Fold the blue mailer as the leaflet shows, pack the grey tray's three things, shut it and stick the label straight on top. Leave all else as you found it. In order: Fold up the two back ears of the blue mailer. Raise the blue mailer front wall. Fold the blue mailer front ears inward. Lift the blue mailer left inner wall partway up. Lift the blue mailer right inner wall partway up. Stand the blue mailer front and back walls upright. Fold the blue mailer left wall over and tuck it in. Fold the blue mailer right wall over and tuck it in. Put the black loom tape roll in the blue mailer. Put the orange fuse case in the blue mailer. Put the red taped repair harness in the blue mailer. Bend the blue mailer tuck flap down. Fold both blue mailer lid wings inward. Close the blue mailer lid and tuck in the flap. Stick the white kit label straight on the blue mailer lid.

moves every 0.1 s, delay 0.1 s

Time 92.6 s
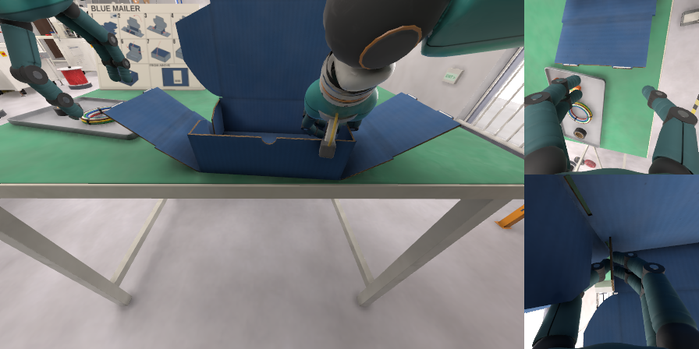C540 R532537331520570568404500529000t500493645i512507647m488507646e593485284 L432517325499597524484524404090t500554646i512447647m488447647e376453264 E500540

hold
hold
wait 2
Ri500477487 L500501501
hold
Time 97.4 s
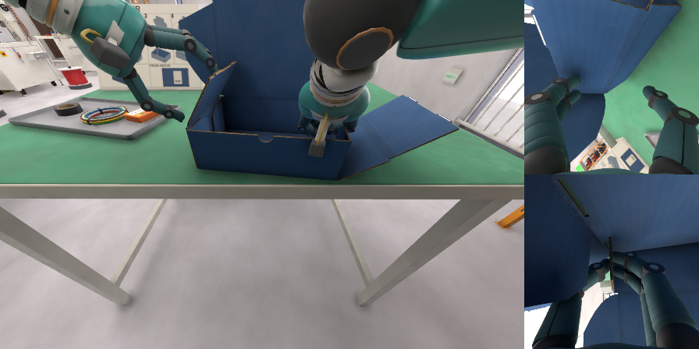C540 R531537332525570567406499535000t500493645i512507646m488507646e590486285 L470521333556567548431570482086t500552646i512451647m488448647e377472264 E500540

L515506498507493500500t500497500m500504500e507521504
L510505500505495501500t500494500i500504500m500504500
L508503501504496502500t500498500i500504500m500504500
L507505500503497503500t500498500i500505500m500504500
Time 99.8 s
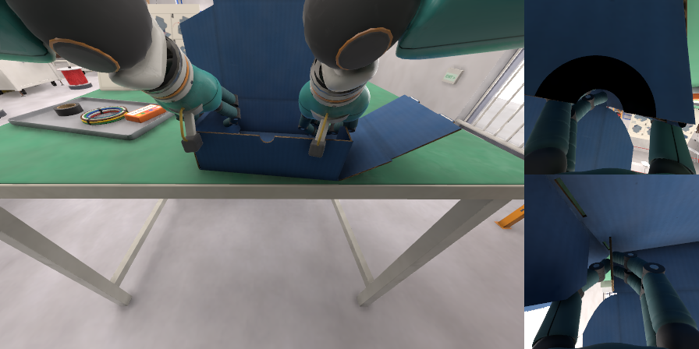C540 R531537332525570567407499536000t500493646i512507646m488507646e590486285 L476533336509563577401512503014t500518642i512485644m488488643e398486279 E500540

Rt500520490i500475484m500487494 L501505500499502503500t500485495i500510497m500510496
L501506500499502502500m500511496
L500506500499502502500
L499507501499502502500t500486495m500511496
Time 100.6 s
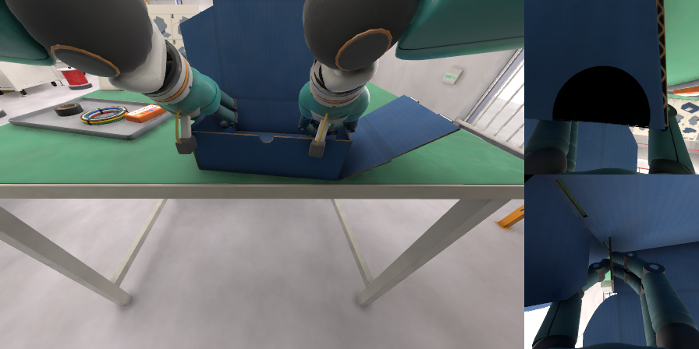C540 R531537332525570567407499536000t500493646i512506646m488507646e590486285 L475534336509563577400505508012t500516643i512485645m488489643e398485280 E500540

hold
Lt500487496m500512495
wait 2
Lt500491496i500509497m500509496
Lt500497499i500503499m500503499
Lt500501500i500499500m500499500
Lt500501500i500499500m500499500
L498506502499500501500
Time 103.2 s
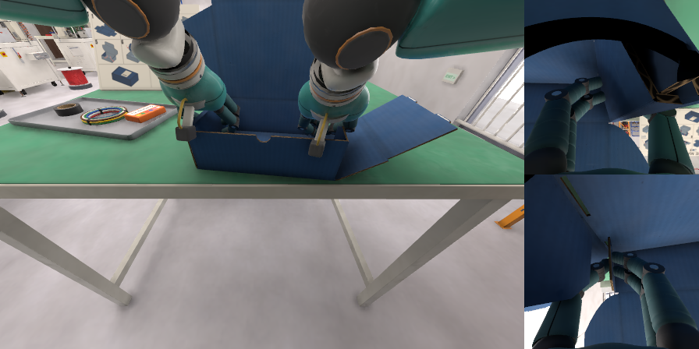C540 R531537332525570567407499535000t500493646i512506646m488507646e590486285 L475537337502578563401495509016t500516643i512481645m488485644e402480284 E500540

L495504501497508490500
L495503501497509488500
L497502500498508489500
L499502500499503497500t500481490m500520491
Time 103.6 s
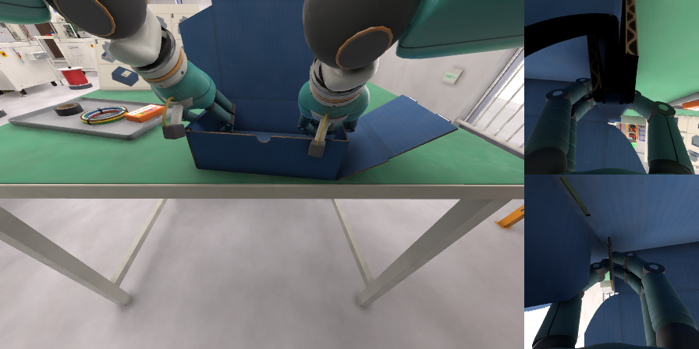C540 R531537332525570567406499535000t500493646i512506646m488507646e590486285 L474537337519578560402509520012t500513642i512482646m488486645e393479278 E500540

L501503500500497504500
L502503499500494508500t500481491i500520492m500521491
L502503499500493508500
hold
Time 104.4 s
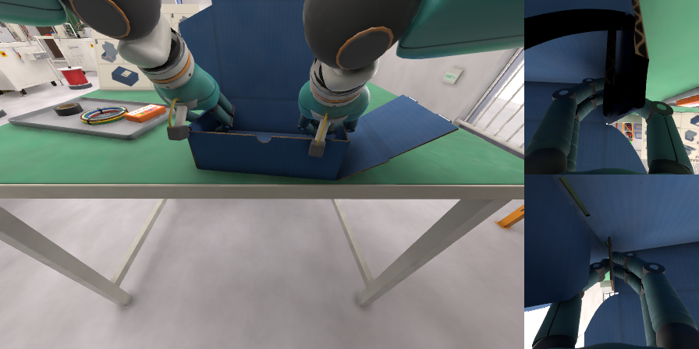C540 R531537332525570567406499535000t500493646i512506646m488507646e590486285 L474537337508578562401500513004t500511642i512490644m488491644e399480282 E500540

L501503500500500499500t500482491i500511495m500515493
L502503499507500498500t500487495i500506497m500510496
L504503499513500498500t500492497i500502499m500507498
L505503499515500497500t500494498i500500501m500505498e500515496
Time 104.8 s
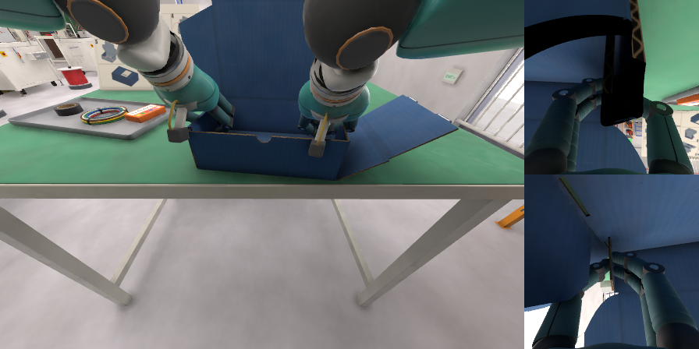C540 R531537332525570567407499535000t500493646i512506646m488507646e590486285 L474537337508573568401499513004t500512643i512490644m488491644e398483280 E500540

L506504499513500497500t500496499i500498501m500505498
L505507499508500498500t500497499i500498501m500504498
L504511499t500497499i500500499m500502499
L503515499t500497500m500501500
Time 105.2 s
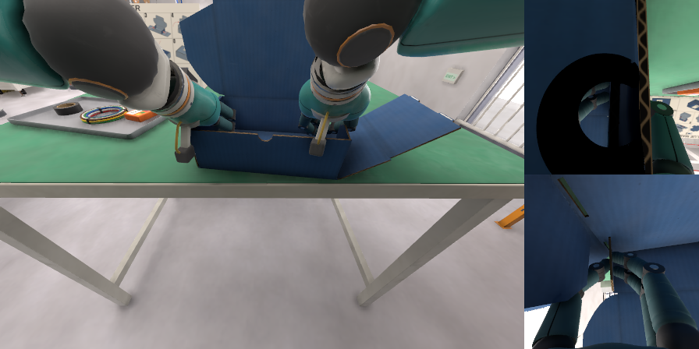C540 R531537332525570567407499536000t500493646i512506646m488507646e590486285 L475538337509562578401499512007t500514644i512489645m488491644e398486279 E500540

L503518499t500497499i500499500m500499501
L502517499
Lt500496499
Lt500496499
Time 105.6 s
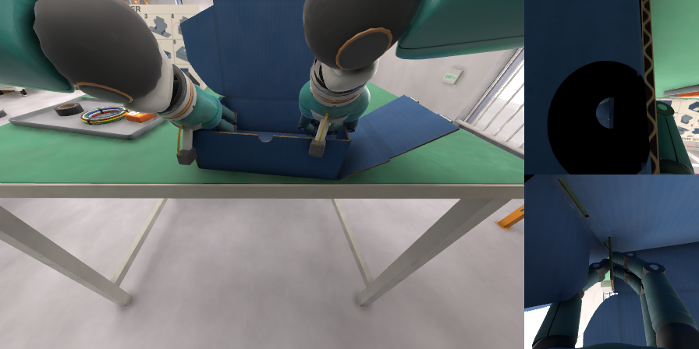C540 R531537332525570567407499536000t500493646i512506646m488507646e590486285 L475539337510564576401500513010t500516645i512488645m488490645e398486280 E500540

Lm500499500
hold
Li500499500
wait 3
Lt500496498
hold
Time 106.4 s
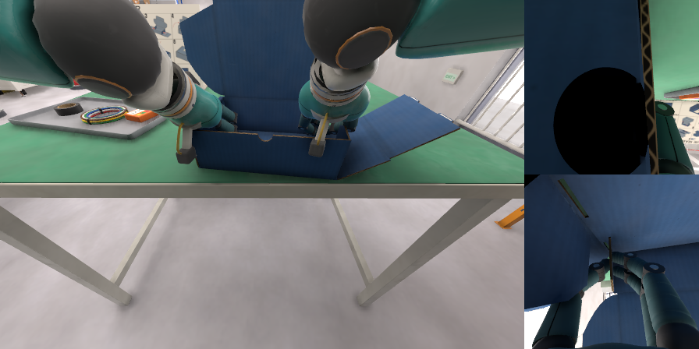C540 R531537332525570567407499536000t500493646i512506646m488507646e590486285 L475539337510565575401500513011t500516645i512487645m488489645e398486280 E500540

Lt500496499
hold
Lt500496499
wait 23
Rt500517491i500479487m500490496 L500507502505500499500
Rt500507497i500490496m500496499 L500502503t500493498i500502500m500502500
Rt500499500i500501500m500501500 L500501503t500492497i500503499m500503499
Rt500498500i500502500m500502500 Lt500491497i500504499m500504499
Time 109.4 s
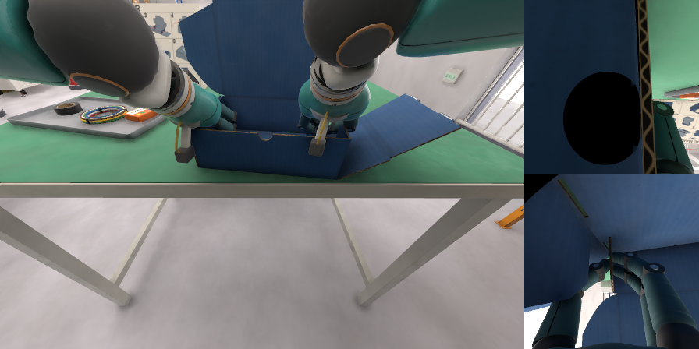C540 R531537332525570567407499536000t500491646i512507647m488508646e590486285 L475538337510564576401499513008t500515645i512488645m488490645e398486279 E500540

Rt500497500i500503500m500503500
R500498501t500501500i500499500m500500499 Lm500504499
R500480501t500498500i500502500m500503500 Li500503500m500505499
R501461501499501500500t500487499i500511500m500512501e502477505 Lm500505498
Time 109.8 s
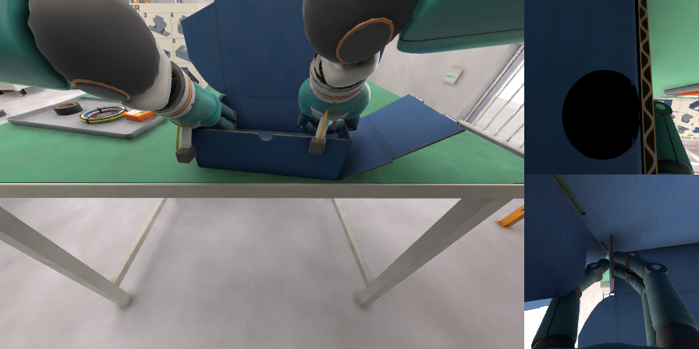C540 R531535332525570566407500535002t500489646i512509647m488509646e590486285 L475538337510563577401499513006t500513644i512490644m488490645e398486279 E500540

R505458498497504503500t500476498i500520500m500521501e505475504 Lt500493497m500506498
R509466494494508506500t500474499i500525500m500526501e508481501 Lt500492497i500503499
R513479492492511508500t500475500i500528500m500528500e511485498
R513488491492512510500t500476500i500528499m500528499e514483496
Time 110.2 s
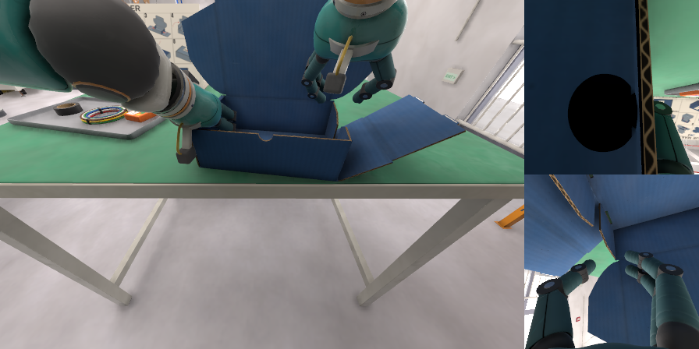C540 R535518329525577558411495545057t500461645i512535647m488536647e594475286 L475538337510563577401499514006t500513645i512490645m488491645e398487279 E500540

R514495491491512510500t500484500m500518499e516483495
R515497491491512510500e517485494
R515496491491512511500i500504500e517490492
R514496491491512511500m500501500e517496490
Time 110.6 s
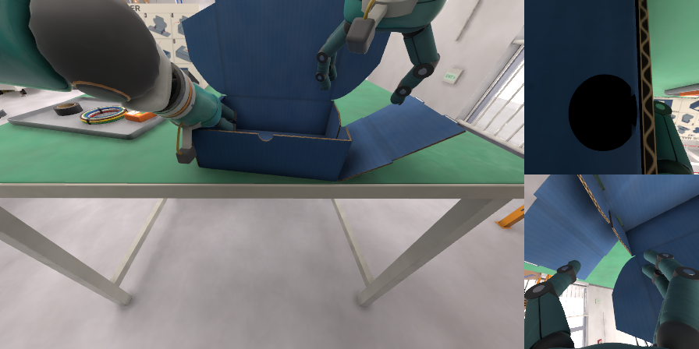C540 R541515324521588543422488562091t500446645i512554646m488554646e601468283 L475538337510563577401499514006t500513645i512490645m488490645e398486279 E500540

R514497491491512510500
R515497491491512510500
R516497491492513510500
R516498491493513510500
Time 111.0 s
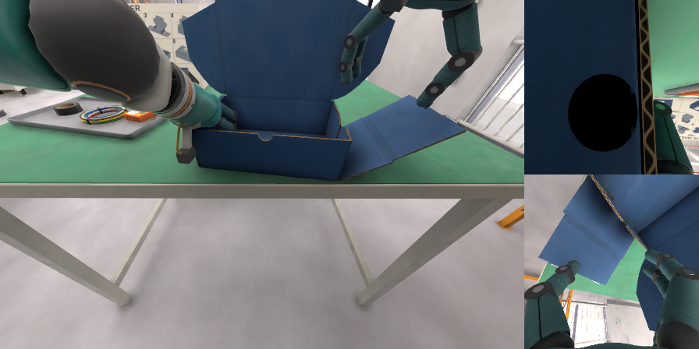C540 R547513320513595528438486577092t500445645i512554647m488554646e609468278 L475538337510563577401499514006t500513645i512490645m488490645e398487279 E500540

R517499491493514509500
R519500491494515509500
R520501492497515508500
R522503492499516506500
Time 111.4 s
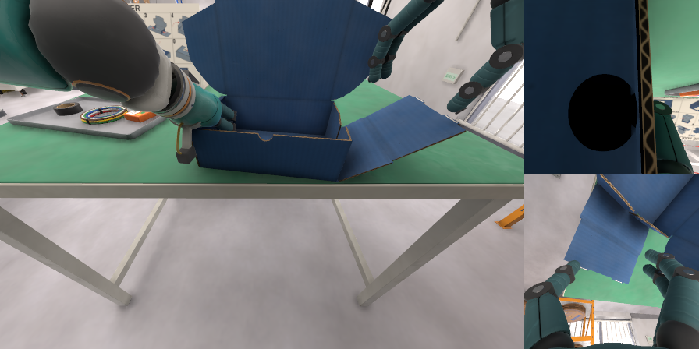C540 R555513315505598519459485590092t500445645i512554647m488554646e617467270 L475538337510563577401499514006t500513645i512490645m488490645e398486279 E500540

R522505492500517505500
R522506493501517504500
R522506494503517503500
R523507494504518502500
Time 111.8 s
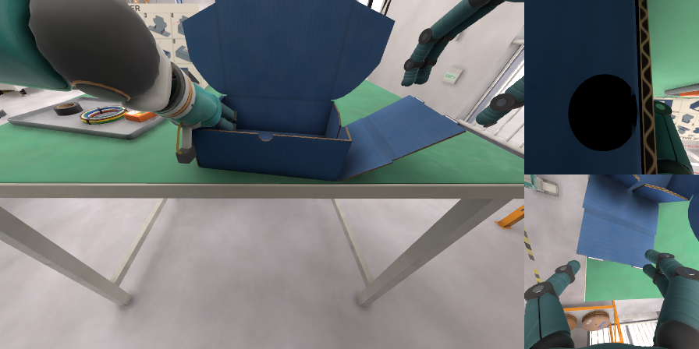C540 R565515312504598520485481597092t500445645i512554647m488554646e625467261 L475538337510563577401499514006t500513645i512490645m488490645e398486279 E500540

R523508494504517501500
R521507495503516501500
R512504497502510501500
R504502500
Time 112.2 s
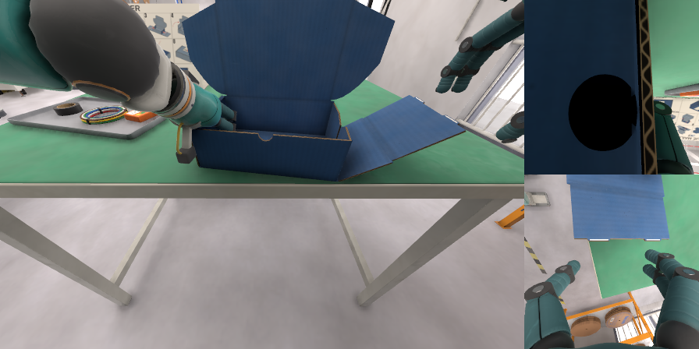C540 R573518310507597523506476597092t500445645i512554647m488554646e630465254 L475538337510563577401499514006t500513645i512490645m488490645e398486279 E500540

hold
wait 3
R500500499
hold
hold
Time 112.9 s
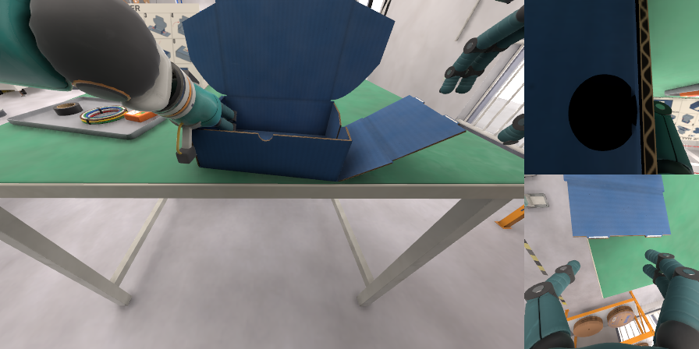C540 R574518310507597524507476597092t500445645i512554647m488554646e630465253 L475538337510563577401499514006t500513645i512490645m488490645e398486279 E500540

hold
R495520496500505501500 Lt500493498i500504499m500507498
R489534493500509502500
R483517497501504506500
R480492502502496509500e500497500
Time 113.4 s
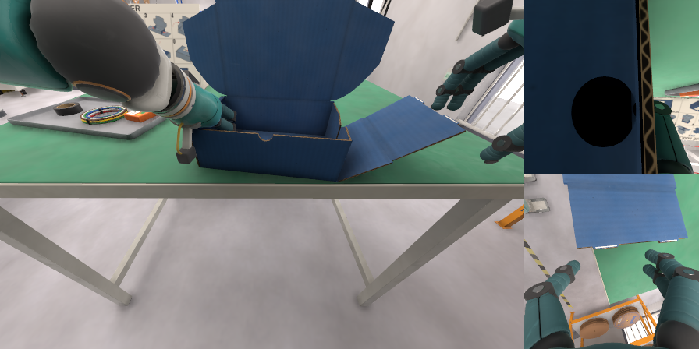C540 R570527308506597523514476596092t500445645i512554647m488554646e629470254 L475538337510563577401499514006t500513645i512491645m488491646e398486279 E500540

R480482504503490510500 L500503500502500499500
R481483504504486509500 Lt500492497i500505498m500507497
R484488505505484507500
R488492505505483505500i500499500
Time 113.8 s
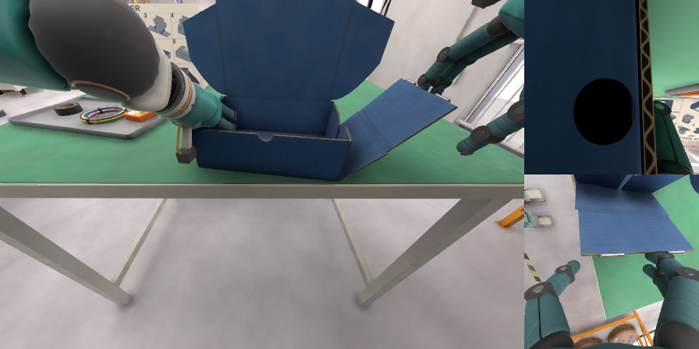C540 R561520310488595528502472596092t500445645i512554647m488554646e631467252 L475538337511563577401500514005t500513645i512491645m488491646e398486279 E500540

R490494505505483503500
R491496505506483502500
R493498505507483501500
R494499506507483499500
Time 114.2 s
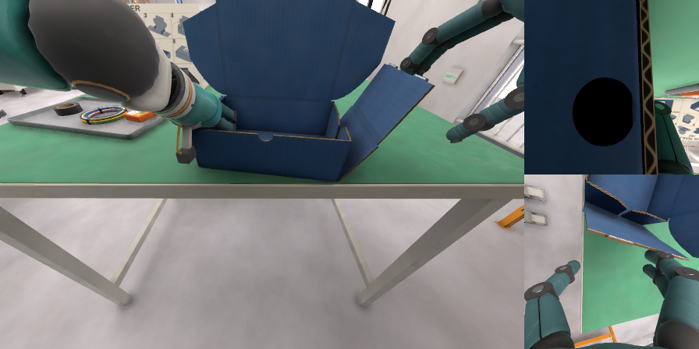C540 R557517312477592531479464591091t500445645i512554647m488554646e631467250 L475538337511563577401500514005t500513645i512491645m488491646e398486279 E500540

R494500506507483499500
R493501506507483499500
R495501507508483498500
R495501508508483498500
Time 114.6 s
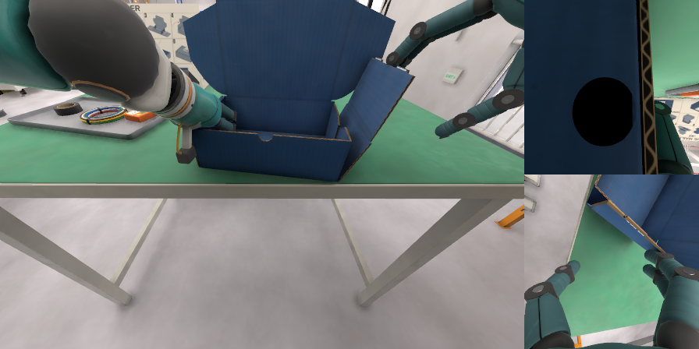C540 R554517315470589534456455577091t500445645i512554647m488554646e632468250 L475538337511563577401500514005t500513645i512491645m488491646e398486279 E500540

R495502508508484498500
R495502508508484499500
R496502508509484499500
R496502509509484498500i500501500
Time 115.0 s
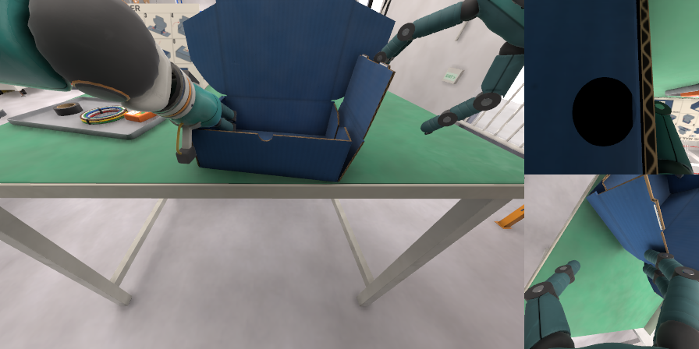C540 R552517318463585537437448558091t500445645i512553647m488554646e632470250 L475538337511563577401500514005t500513645i512491645m488491646e398486279 E500540

R495501509509484497500
R494501509509484497500
R494501510510484496500
R494501509510487497500
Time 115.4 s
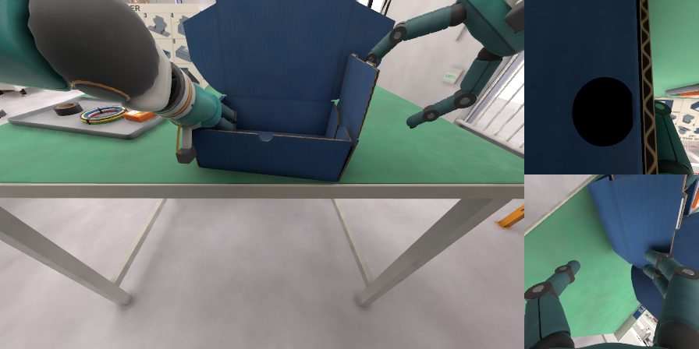C540 R549518322457581539424444532091t500445645i512553647m488554646e631472251 L475538337511563577401500514005t500513645i512491645m488491646e398486279 E500540

R492501505507496501500
R490503501504505505500i500502500
R488503499503511508500
R487504498502514509500
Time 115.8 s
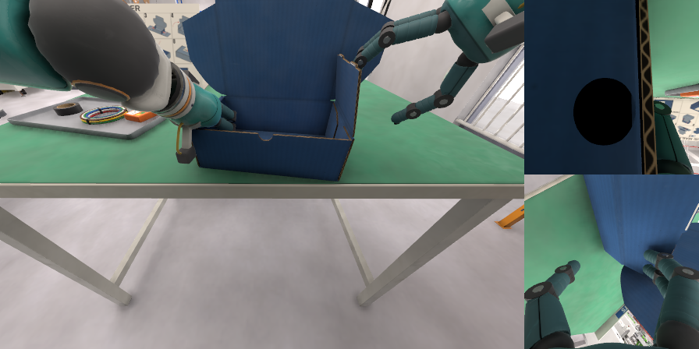C540 R545518324454576546425439525091t500445645i512553647m488554646e631476250 L475538337511563577401500514005t500513645i512491645m488491646e398486279 E500540

R484506498503515508500
R481508499506515506500t500504500i500497500m500495500
R481509501507513502500t500505500i500496500
R482508502507510498500i500496500m500494500e482529512
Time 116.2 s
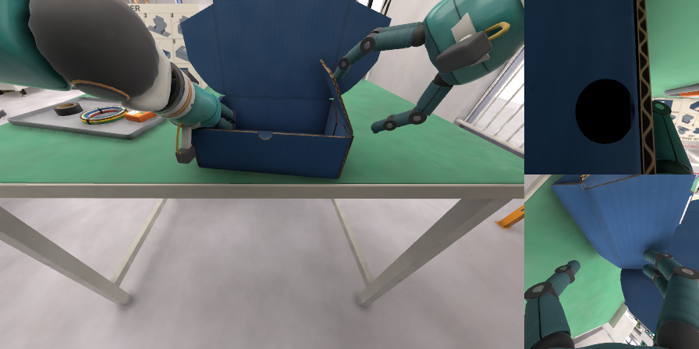C540 R538521324458567560439429536086t500447645i512550647m488552646e627488251 L475538337510563577401500514005t500514645i512491645m488491646e398486279 E500540

R486507502506507497500t500503500i500499500
R490505502504505497500t500506500i500496500m500494500
R493506502502503496500t500502500i500495500m500495500
R493504502503502496500t500502500i500496500m500496500
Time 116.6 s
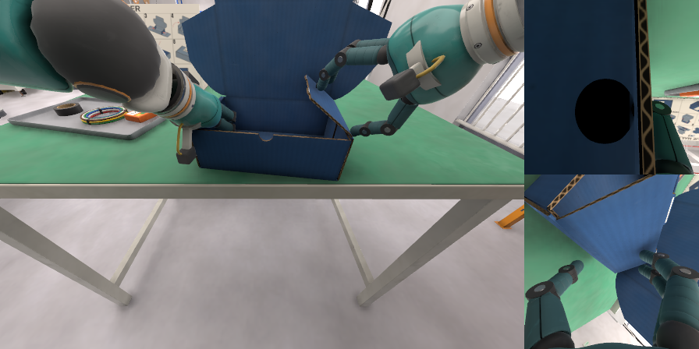C540 R533523325466564569440429536076t500453645i512545646m488546646e620496255 L475539337510563577401499513005t500514645i512491645m488491646e398487279 E500540

R495505502503502495500t500502500
R496505503503501493500t500503500i500496500m500495500 L500503500
R497504503503500491500t500504500m500496500
R497505503504499490500t500505500
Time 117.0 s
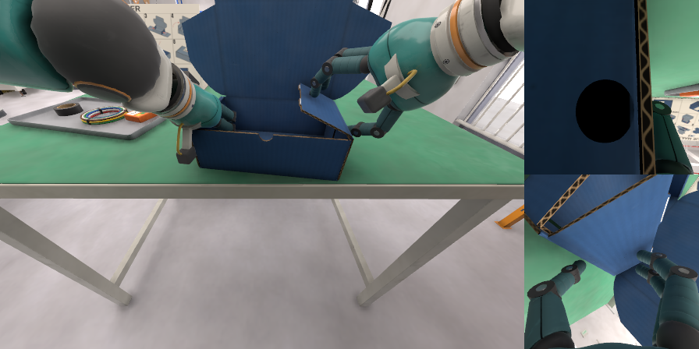C540 R531525326473563573435432534070t500455645i512542646m488541646e616499259 L475539337510563577401499514005t500514645i512491645m488491646e398487279 E500540

R497506503505498487500t500503500m500498500
R497507504505497484500t500508500i500492500m500493500
R497508503503497482500t500515498i500486499m500487499
R498509502501497481500t500517497i500485498m500486498
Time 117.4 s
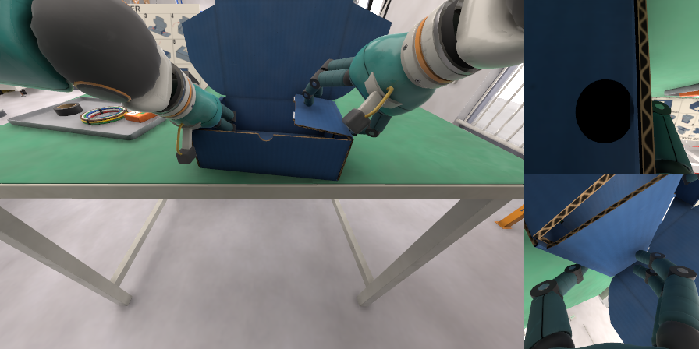C540 R530527327483562577421445527058t500462645i512539646m488536646e611500264 L475539337510563577401499514005t500514645i512491645m488491646e398487279 E500540

R499508502500499483500t500507499i500491499m500494499
R499507501500500486500t500510498i500488499m500492499
R499507500500500488500t500510498i500489499m500493499
R499507500499500489500t500511498i500488498m500492499
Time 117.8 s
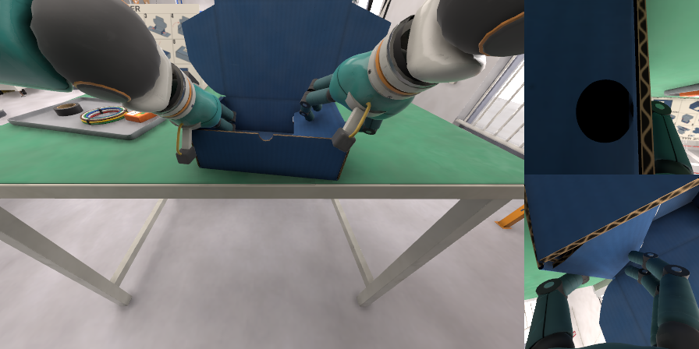C540 R531530327498563577409466525038t500472644i512530646m488524645e604500270 L475539337510563577401499513005t500514645i512491645m488491646e398487279 E500540

R499507501499500491500t500510498i500487498m500493499
R500507501499500492500t500511498i500487498m500494499
R500506501498499493500t500512497i500487497m500494499
R500506501498499494500t500513497i500487497m500494499
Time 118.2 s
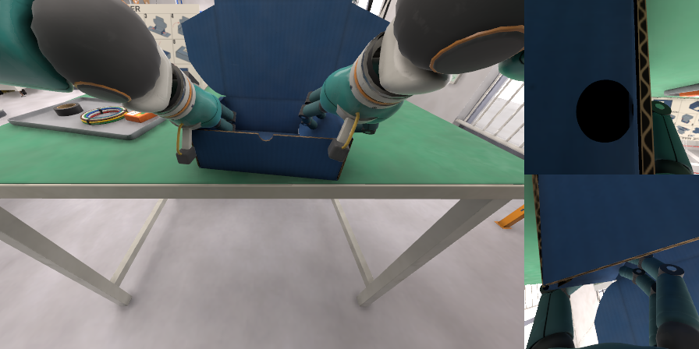C540 R531532327507564577405480526025t500477643i512524646m488516644e601499273 L475539337510563577401499513005t500514645i512491645m488491646e398487279 E500540

R500506500499499495500t500513497i500487497m500494499
R500505500499499497500t500513497i500487497m500494499e498497504
R500505501499499498500t500513496i500488497m500492498
R500505501499499497500t500514495i500489497m500490497
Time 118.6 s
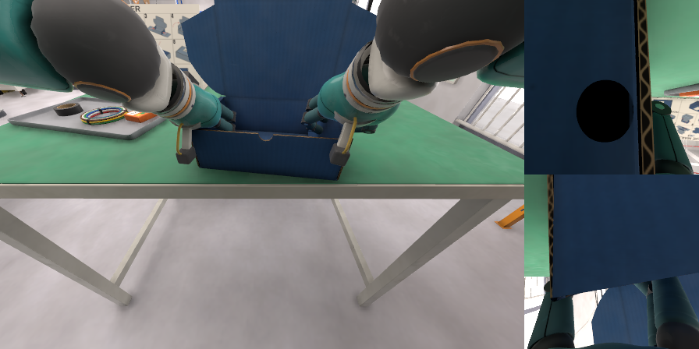C540 R532533327511564576404487525016t500482643i512517645m488513644e600498274 L475539338510563577401499513005t500514645i512491645m488491646e398487279 E500540

R500505501499499497500t500515495m500489496
R501505501499499498500i500490497m500489496
R502506500498498498500m500489496
R503507501498498498500m500488496
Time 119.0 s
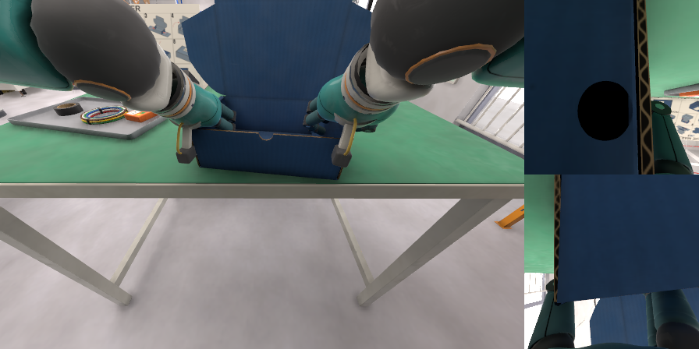C540 R533533328513563576403491524013t500484643i512515645m488512644e599498275 L475538338510563577401499513005t500514645i512491645m488491646e398487279 E500540

R504507501498498498500i500488496
R504508501498498497500
hold
hold
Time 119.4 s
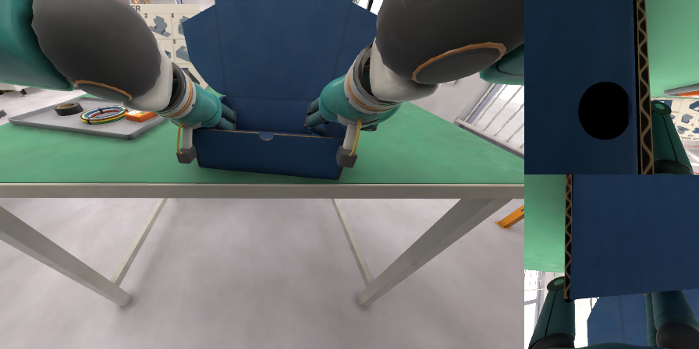C540 R533534327512564576402495520013t500484643i512517645m488512644e600496275 L475538338510563577401499513005t500514645i512491645m488491646e398487279 E500540

hold
hold
R504508501
Rt500513495m500487494
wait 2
Rt500506498i500493498m500493498
Rt500501500i500499500m500500501
Rt500499500i500501500m500501500
Rt500499500m500501500
R504506502496500499500
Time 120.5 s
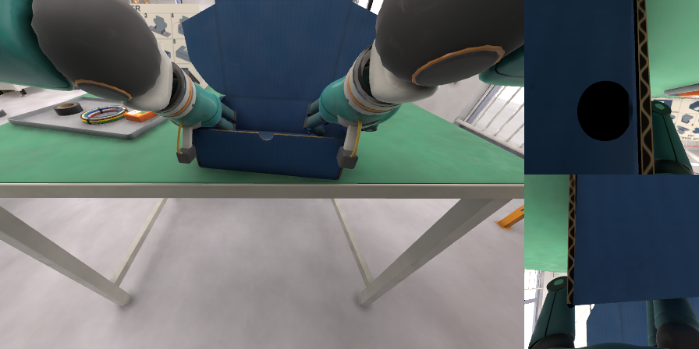C540 R533534327512564576402496520017t500483643i512520646m488515645e600497275 L475538338510563577401499513005t500514645i512491645m488491646e398486279 E500540

R505507503490500498500
R506509503486500497500m500497499
R507510503485500496500i500496499m500496499
R507509502488501496500t500500502i500500501m500503501
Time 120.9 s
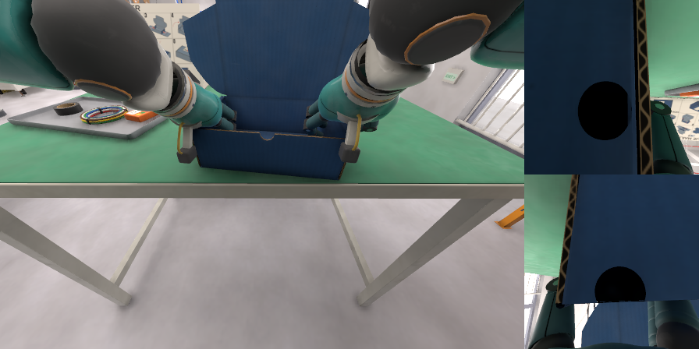C540 R534536328513574566402501518020t500483643i512523646m488518645e599494277 L475538337510563577401500514005t500513645i512491645m488491646e398487279 E500540

R506508501493501498500t500496502
Rt500506498i500490498m500494499
Rt500518492i500480494m500483495
Rt500525487i500473490m500477491
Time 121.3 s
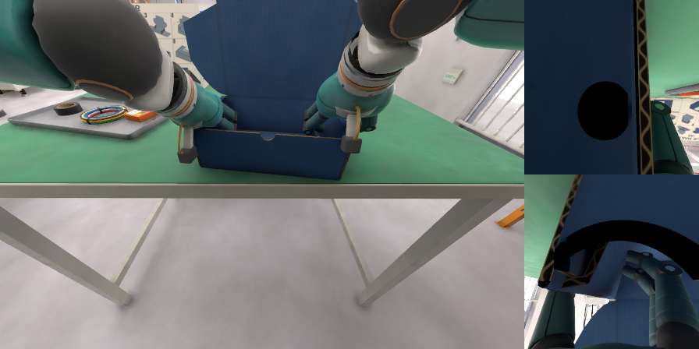C540 R534538328515578560402505518021t500484644i512525647m488520646e599493278 L476538337510563577401499513005t500513645i512491645m488491646e398487279 E500540

hold
Ri500475491m500478492
R504503500
Rt500521489
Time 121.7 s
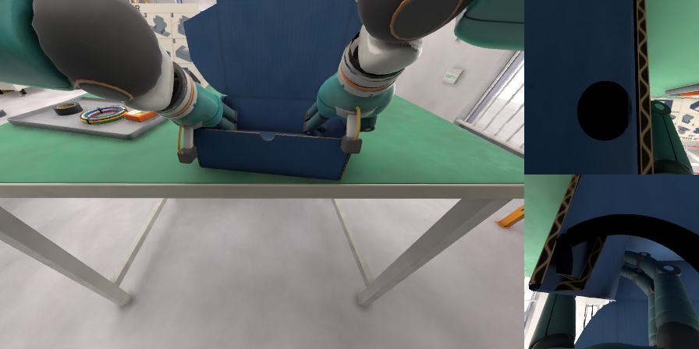C540 R534538328515578560402505518016t500487643i512522646m488518645e599493278 L476538337510563577401499514005t500513645i512491645m488491646e398487279 E500540

Ri500481493
Rt500521489i500483493m500482493
hold
Ri500488495m500483493
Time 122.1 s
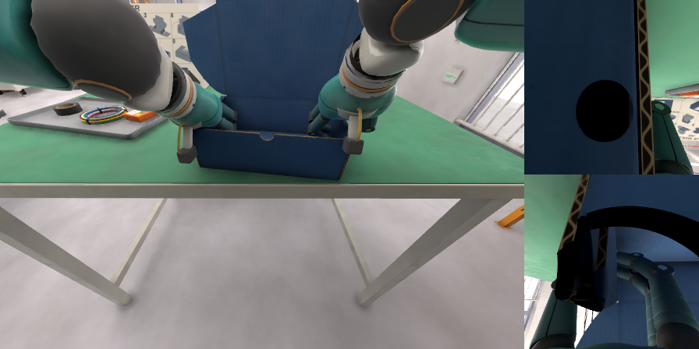C540 R535538328516578560402505519004t500491641i512513644m488512644e599493277 L475538337510563577401499514005t500513645i512491645m488491646e398487279 E500540

R499501500504500500500t500513494i500492498m500487496
R498501500511498501500t500508498i500496500m500491498
R497501500515497501500t500505499i500499501m500494499
R497501501516497501500t500503499i500501500m500495498
